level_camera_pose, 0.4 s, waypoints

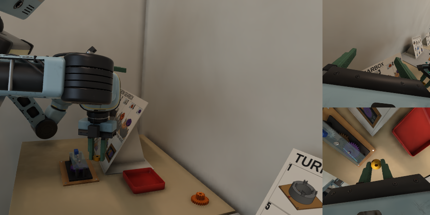R -187 331 814, 0 100 0, 99 0 -13, 27. L -184 79 1152, 96 6 -28, -28 18 -94, 110. Base. Camera 428, 1 19 98, 100 -7 0
R453583453500600500599500487027 L454520538596506472472518406110 B500500500

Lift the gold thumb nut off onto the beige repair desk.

R459598448501600500598499480021
